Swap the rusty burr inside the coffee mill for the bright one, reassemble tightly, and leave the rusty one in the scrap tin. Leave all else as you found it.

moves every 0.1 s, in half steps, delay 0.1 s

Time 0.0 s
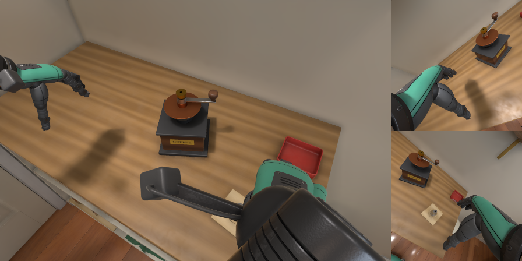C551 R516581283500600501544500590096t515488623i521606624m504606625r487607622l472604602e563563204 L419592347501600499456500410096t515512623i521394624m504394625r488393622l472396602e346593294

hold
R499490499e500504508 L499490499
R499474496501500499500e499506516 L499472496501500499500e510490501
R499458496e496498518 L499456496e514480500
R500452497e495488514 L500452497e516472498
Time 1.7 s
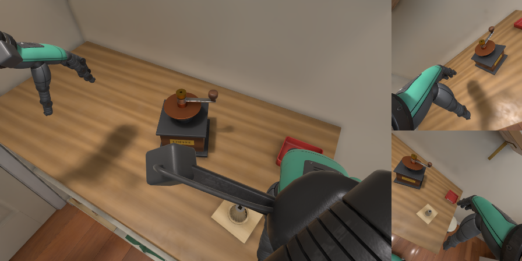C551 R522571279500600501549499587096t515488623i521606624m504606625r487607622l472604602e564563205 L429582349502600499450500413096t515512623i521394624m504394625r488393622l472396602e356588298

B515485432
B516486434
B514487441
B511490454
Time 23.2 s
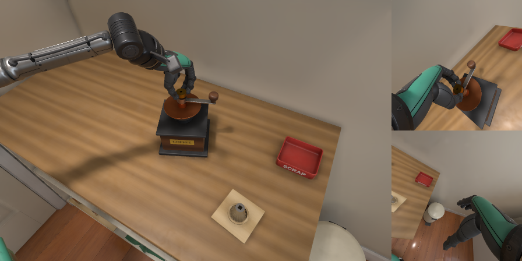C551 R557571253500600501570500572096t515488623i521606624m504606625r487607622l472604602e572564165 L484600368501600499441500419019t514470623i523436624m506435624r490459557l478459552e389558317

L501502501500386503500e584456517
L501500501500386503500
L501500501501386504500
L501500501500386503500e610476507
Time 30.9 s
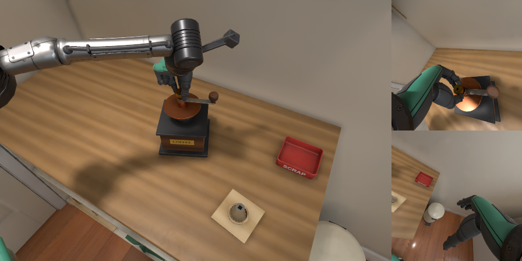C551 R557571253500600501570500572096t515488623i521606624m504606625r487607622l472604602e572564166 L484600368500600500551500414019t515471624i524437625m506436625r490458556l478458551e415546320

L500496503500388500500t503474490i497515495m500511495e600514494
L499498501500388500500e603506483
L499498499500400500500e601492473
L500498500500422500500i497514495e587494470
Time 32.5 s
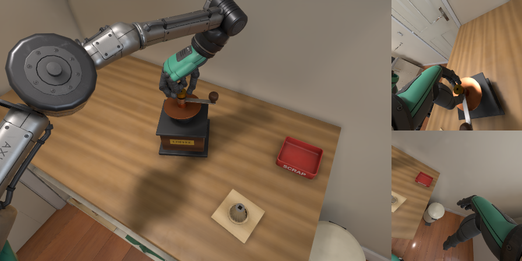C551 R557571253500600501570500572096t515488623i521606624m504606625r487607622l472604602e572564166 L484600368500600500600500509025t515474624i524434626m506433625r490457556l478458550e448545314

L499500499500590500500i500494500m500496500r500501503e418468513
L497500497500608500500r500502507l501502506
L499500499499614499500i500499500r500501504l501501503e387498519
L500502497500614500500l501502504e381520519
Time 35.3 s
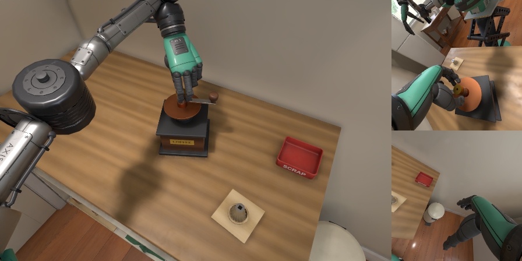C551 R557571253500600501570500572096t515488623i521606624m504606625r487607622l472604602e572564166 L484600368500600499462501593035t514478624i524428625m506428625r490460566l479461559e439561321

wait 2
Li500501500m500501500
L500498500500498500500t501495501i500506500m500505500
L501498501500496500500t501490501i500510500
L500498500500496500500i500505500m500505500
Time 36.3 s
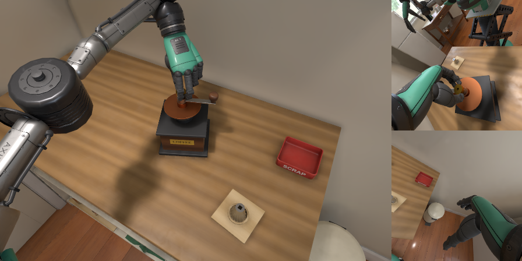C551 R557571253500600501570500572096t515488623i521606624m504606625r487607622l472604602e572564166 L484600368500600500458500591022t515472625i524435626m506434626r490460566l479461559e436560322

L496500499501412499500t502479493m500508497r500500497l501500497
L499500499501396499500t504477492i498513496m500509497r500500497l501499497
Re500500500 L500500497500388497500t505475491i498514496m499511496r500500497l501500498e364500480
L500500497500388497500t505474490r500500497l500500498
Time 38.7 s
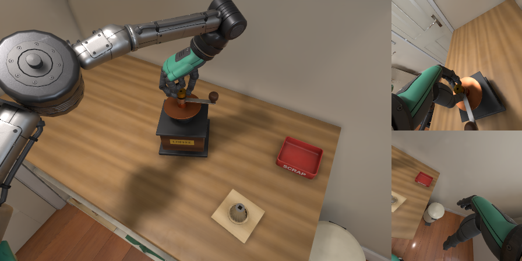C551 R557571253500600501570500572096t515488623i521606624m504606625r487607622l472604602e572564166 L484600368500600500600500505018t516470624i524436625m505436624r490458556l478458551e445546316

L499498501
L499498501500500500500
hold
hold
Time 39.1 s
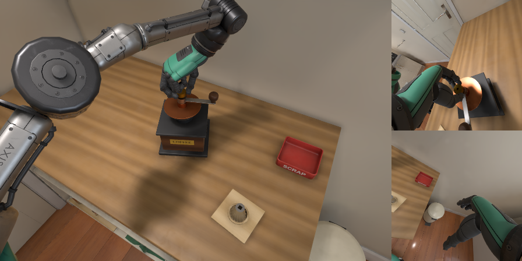C551 R557571253500600501570500572096t515488623i521606624m504606625r487607622l472604602e572564166 L484600368500600500599500517018t515469624i524436625m505436625r490458556l478458551e449546314

Lt503486496i498508498m501505498
L500498500500502500500t499500500i500501500m500501500
Lt500501500i500499500m500499500
L500500500500506500500t500501500i500498500m499499500
L500500500500524500500t501501500i500498500m500498500
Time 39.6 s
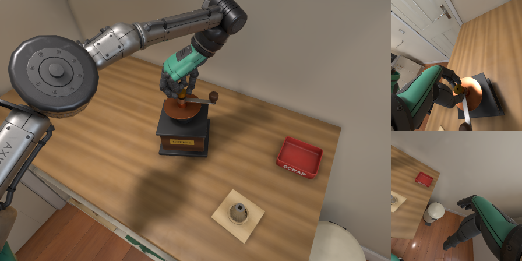C551 R557571253500600501570500572096t515488623i521606624m504606625r487607622l472604602e572564166 L484600368500600500599500516022t515472624i525435626m505435625r490458556l478458551e449546314

L500500500500548500500t501502500i500497500m500497500e459476508
L499500499500576500500t500508500i500494500m501492500r500500503l500502503e432470512
L499498499500598500500t500507500i499495500m501492500r500501504l500501503
L499498499500610500500t500504500m501496500r500503505l501502506e398480513
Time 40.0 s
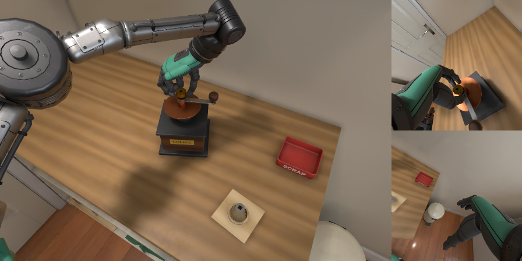C551 R557571253500600501570500572096t515488623i521606624m504606625r487607622l472604602e572564166 L484600368500600500597500476032t515476625i525430626m505429625r490458558l478459552e441542315

L500500497500614500500m501501500r500501506l501501503e384508519
L500502497500612500500e383532520
L499500499500612500500r500499503l500500502e380548515
L499500499500612500500r500500502l500500503
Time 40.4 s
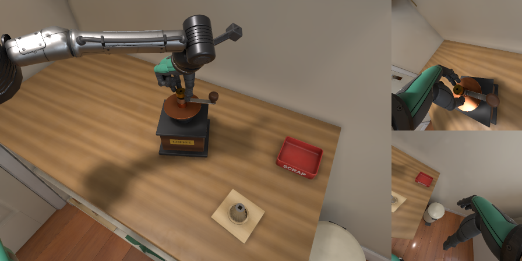C551 R557571253500600501570500572096t515488623i521606624m504606625r487607622l472604602e572564166 L484600368500600500550500414036t515479624i524428626m506428625r490460564l479460556e418542319

L499500499500612500500l500500502
L499502499500612500500r500500501l500500502
L499502499500612500500r500500501
L497502500499610499500
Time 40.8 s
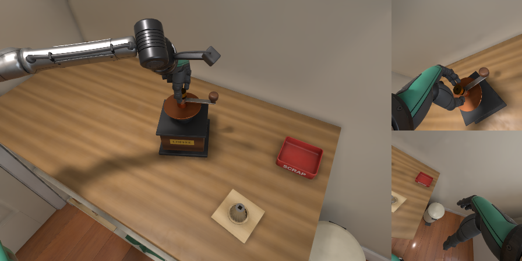C551 R557571253500600501570500572096t515488623i521606624m504606625r487607622l472604602e572564166 L484600368500600500473500404035t515479625i524428626m507428625r490460566l478461559e397552318

L497502500499608499500
L497502500499606499500
L499502501499604499500e506504503
L500502503497606500500
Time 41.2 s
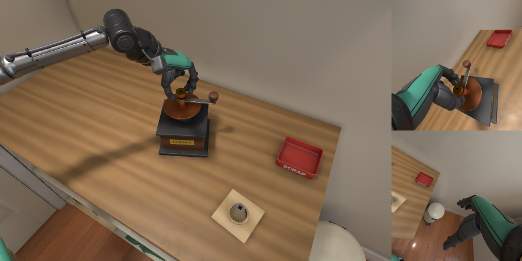C551 R557571253500600501570500572096t515488623i521606624m504606625r487607622l472604602e572564166 L484600368500600501414500449035t515479625i524428626m507428625r490460566l478460559e388559316

L501500501497606500500
L501500501499610499500
L500498500500612500500
L500498500500614500500
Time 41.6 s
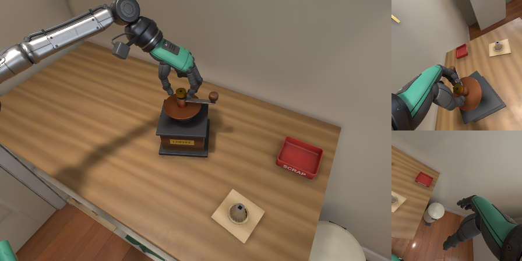C551 R557571253500600501570499572096t515488623i521606624m504606625r487607622l472604602e572564166 L483600368500600500402500522035t515479625i524428626m507428625r490460566l478460559e397559320

L501498501500614500500e642496518
L503500500500600500500
L503498500499578501500
L500500497500548503500
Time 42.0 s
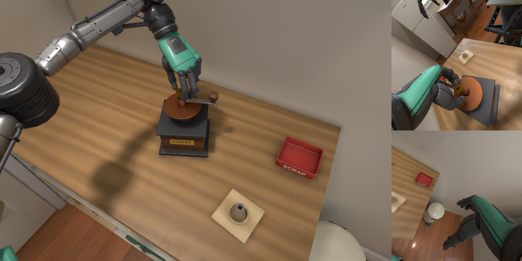C551 R557571253500600501570500572096t515488623i521606624m504606625r487607622l472604602e571564166 L484600368501600500442501582035t515479625i524428626m507428625r490460566l478460559e422559324

L499500499500522503500
hold
L497500500
hold
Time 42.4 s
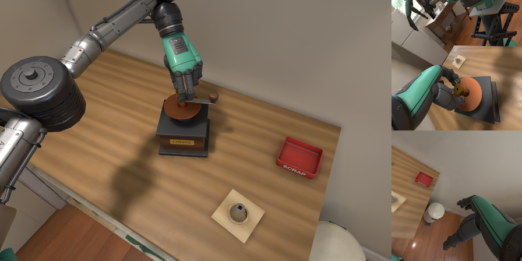C551 R557571253500600501570500572096t515488623i521606624m504606625r487607622l472604602e572564165 L484600368500600499455501589035t515479625i524428626m507428625r490460566l478460559e434560322

hold
L500498500501498501500t500496500i500504500m500503501
L499498499t500495500i500506500m500508501
L499498499500498500500t500495500i500506500m500505500
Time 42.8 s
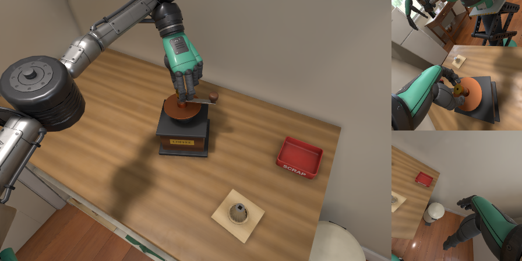C551 R557571253500600501570500572096t515488623i521606624m504606625r487607622l472604602e572564165 L484600368500600500455500589032t515477625i524430626m507430626r490460566l478460559e434560322

L497500500500496500500t500495500i500506500m500506500
L500500500500494500500t500495500i500505500m500501499
L500500500500488500500t500495500i500501500
L499500501500466500500t500491497i499506498m499506497r500500499l501500499
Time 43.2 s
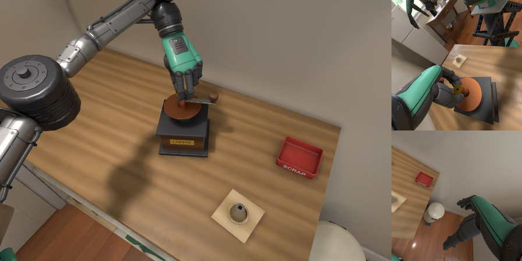C551 R557571253500600501570500572096t515488623i521606624m504606625r487607622l472604602e572564165 L484600368500600500452500588023t515473625i524435626m507434626r490460566l478460559e432559323

L497500500500438500500t501482494i499509496m499510496r500500497l501500497e398488504
L497500500501412499500t502480493i498512496m499512496
L499500499500398497500t503478492i498513496m500513495r500500497
L499500499500390497500t504476491i497514496m500514495r500500497l500500498
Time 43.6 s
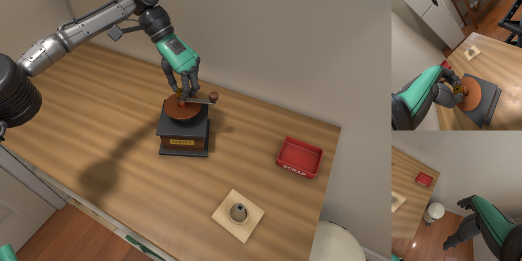C551 R557571253500600501570500572096t515488623i521606624m504606625r487607622l472604602e572564166 L484600368499600500417499556019t514470624i524436625m506435625r490460563l479460557e415558323

L499502499501388499500t504475490l501500498
L499502499501390499500r500500497l501499498e415502470
L500502500501394499500i498515495m499514494r500500497l500499498
L500502500500396500500
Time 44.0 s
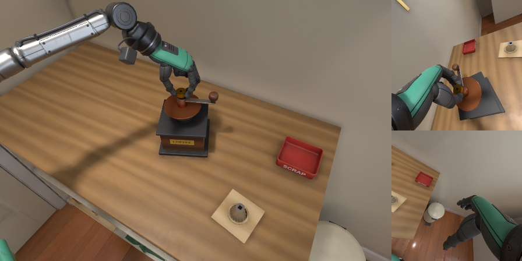C551 R557571253500600501570500572096t515488623i521606624m504606625r487607622l472604602e572564166 L484600368500600500401500483019t514469624i524436625m506435625r490460560l479460554e393559318

L500502500500398500500t505475491r500499497l500500498
L500502500500396500500e503480497
L500500500500392500500l500499498
L500500500500388500500
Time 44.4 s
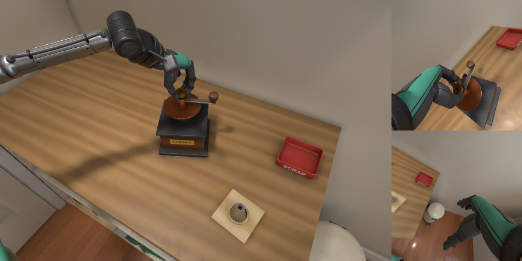C551 R557571253500600501570500572096t515488623i521606624m504606625r487607622l472604602e572564166 L484600368500600500438500422018t515469624i525436625m505435625r490459557l479460552e388558316

L500498500501388501500r499499499
L500498500501388501500e587452514
L500496500500388500500
L499494501500388500500m500512495r500498499
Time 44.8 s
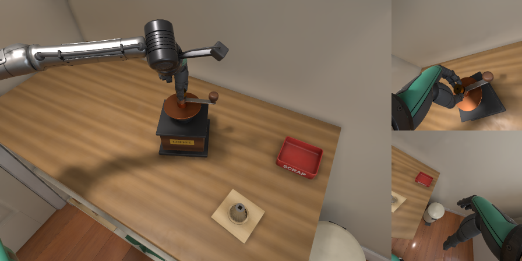C551 R557571253500600501570500572096t515488623i521606624m504606625r487607622l472604602e572564166 L484600368500600500511500401018t516470624i525436625m505436625r490458556l478458551e401550319

L499494501500390500500e610476504
L500492500501390501500
L500490500501390501500
L500494500500406500500
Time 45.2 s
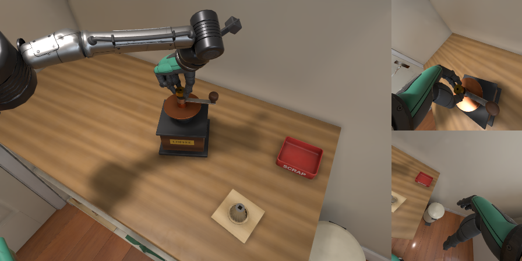C551 R557571253500600501570500572096t515488623i521606624m504606625r487607622l472604602e572564166 L484599368500600500578500438019t516470624i525437625m505436625r490457556l478458551e422545320

L500498500500428500500e566512495
L499498501500456500500
hold
hold
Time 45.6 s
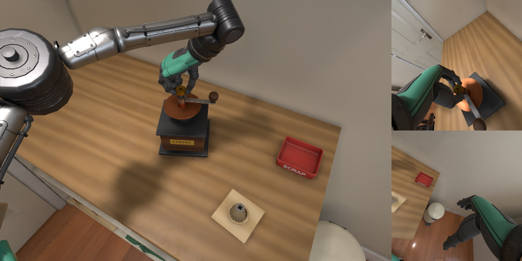C551 R557571253500600501570500572096t515488623i521606624m504606625r487607622l472604602e572564166 L484598368500600500598500478019t516470624i525437625m505436625r490457556l478458551e436547319

L500500500500500500500
hold
hold
hold
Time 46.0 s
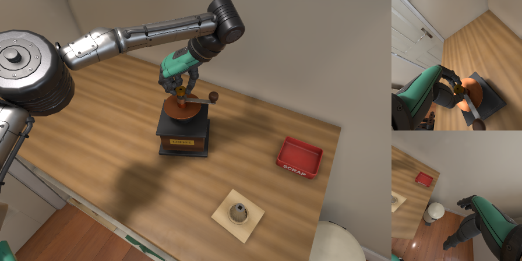C551 R557571253500600501570500572096t515488623i521606624m504606625r487607622l472604602e572564165 L484599368500600500598500478019t516470624i525437625m505436625r490457556l478458551e436547319

L499494499
L499488499500502500500
L497478500500506500500e496486496
L490470502500512500500t502474490i496515494m500511496e487478496
L472472506500522500500e460478501
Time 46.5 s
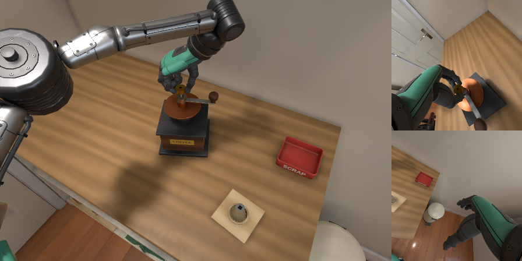C551 R557571253500600501570500572096t515488623i521606624m504606625r487607622l472604602e572564165 L484597368500600500597500477019t516470624i525437625m505436625r490457556l478458551e436546318

L451486511500532500500e427484504
L430512515500548500500e394498509
L421534518500562500500e373512505
L424550518500570500500e370526499
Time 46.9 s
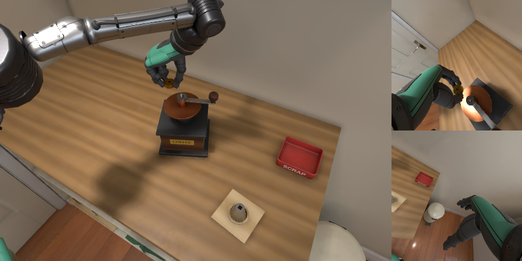C551 R557571253500600501570500572096t515488623i521606624m504606625r487607622l472604602e572564166 L475594370500600500590500455019t515470624i523436625m505436625r490457556l478458551e422543319

L434558514499572499500e374550495
L446562509499574499500e381574491
L452566509500574500500e389586482
L458570509501572501500e402584475
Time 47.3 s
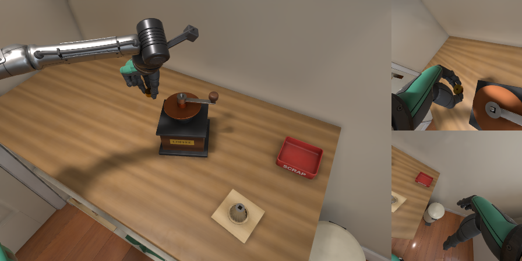C551 R557571253500600501570500572096t515488623i521606624m504606625r487607622l472604602e571564165 L461605373501600500556499417019t514470624i523436625m505436625r490457556l478458551e396553318

L461572509500572500500
L465576508500572500500
L470582505501572499500
L477588503501570499500
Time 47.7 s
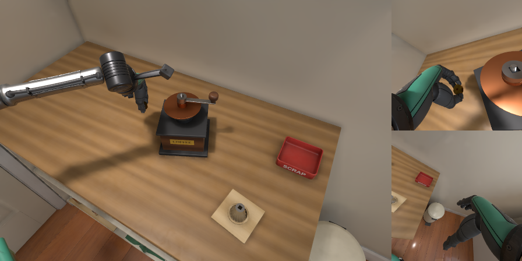C551 R557571253500600501570500572096t515488623i521606624m504606625r487607622l472604602e572564166 L453620375500600500508500400019t514470624i523437625m505436625r490457556l478458551e378568311

L482590505500564500500
L487582504500552500500
L494570503499538499500
L499550501499522499500
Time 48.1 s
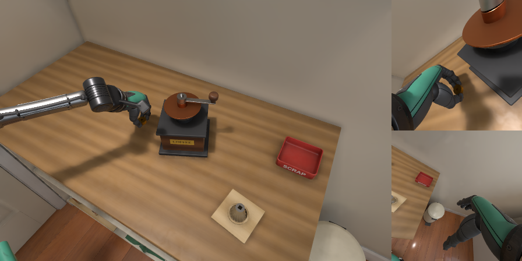C551 R557571253500600501570500572096t515488623i521606624m504606625r487607622l472604602e572564165 L449638376499600500464500407019t514470624i523437625m505436625r490457556l478458551e371574305

L500534500
L500522500
L500516500
L500510500
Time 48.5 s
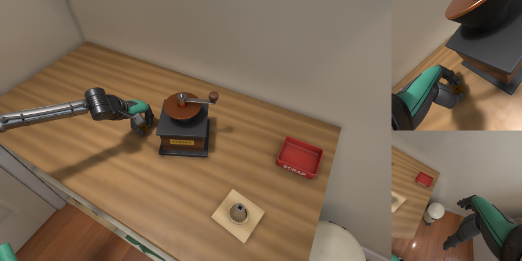C551 R557571253500600501570500572096t515488623i521606624m504606625r487607622l472604602e572564166 L449646376500600500455500411019t514470624i523437625m505436625r490457556l478458551e371574306

L497510500500500500500
hold
hold
hold
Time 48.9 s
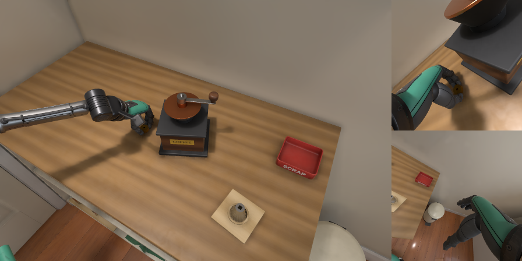C551 R557571252500600501570499572096t515488623i521606624m504606625r487607622l472604602e572564166 L449646376500600500454501411019t514470624i523437625m505436625r490457556l478458551e371574306

L497510500499498501500t502486496i499508498m501506498
Lt500501500i500501500m500501500
Li500499500m500499500
L497508500500498500500t500501500i500498500m500498500
Lt500502500i500497500m500498500
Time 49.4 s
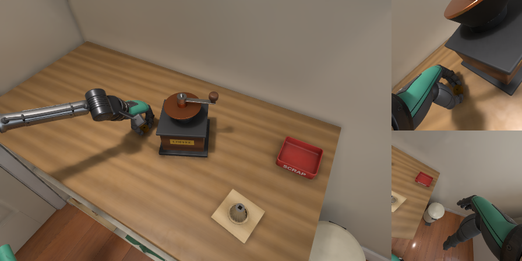C551 R557571253500600501570500572096t515488623i521606624m504606625r487607622l472604602e572564166 L449646376500600500455501411022t514472624i523436625m505435625r490457556l478458551e371574306

L497504500t500503500i499497500m500497500
L497488500499498501500t501510500i499491500m500491500r500502504l500500502
L500464500499496501500t501514501i500487500m500488500r500501503l500501503
L510428498500492500500t501510501i501491500m501492500r500502507l501503504
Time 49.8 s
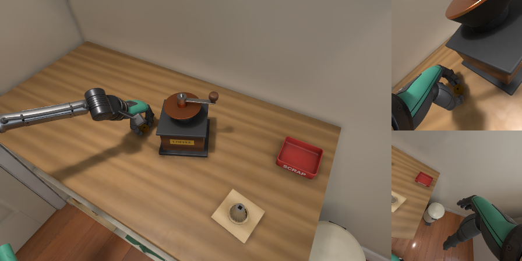C551 R557571253500600501570500572096t515488623i521606624m504606625r487607622l472604602e572564166 L449644376500600500456500410034t514477624i523429625m505428625r490458558l478458552e371574306

L518402493500486500500t501503500i501497500m501497500r500501504l501502505
L531390491500480500500m501501500r500500504l500500503
L545392488500478500500t500498500m500501500r500500502l500500503
L561398486500478500500i500501500r500500502
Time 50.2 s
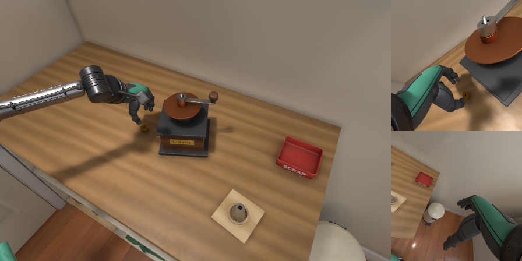C551 R557571253500600501570499572096t515488623i521606624m504606625r487607622l472604602e572564166 L455622375500600501467501405044t515483624i524423625m506424625r490459563l478460557e373572307

L569406483499476501500
L578412483499476501500r500500502l500500502
L582418482500478500500r500501501
L580432480500482500500r500501501
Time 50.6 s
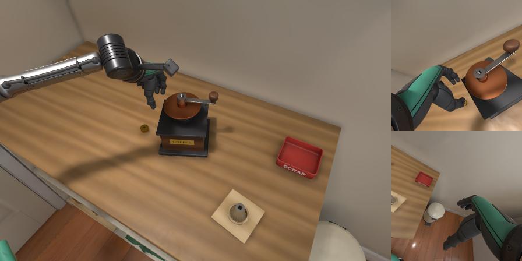C551 R557571253500600501570500572096t515488623i521606624m504606625r487607622l472604602e572564166 L468606372500600500481500402044t515482624i524424625m506424625r490459565l478461559e382566314

L570448482500486500500
L558468486500490500500l501500500
L542484491500494500500
L523502494
